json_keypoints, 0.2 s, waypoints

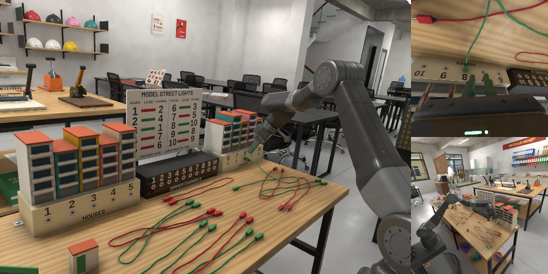R 712 -347 103, 49 14 -86, -29 96 -1, 20. Base. Camera 49 663 466, 66 -71 -26, -71 -70 8
{"arm": {"points": [653.1, -364.2, 206.1, 717.7, -365.9, 103.0, 706.1, -327.8, 102.8]}, "base": [0.0, 0.0, 0.000]}

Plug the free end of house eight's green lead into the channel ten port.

{"arm": {"points": [631.3, -286.4, 202.3, 680.7, -245.8, 98.8, 646.9, -224.8, 98.5]}, "base": [0.1, 0.6, 0.000]}
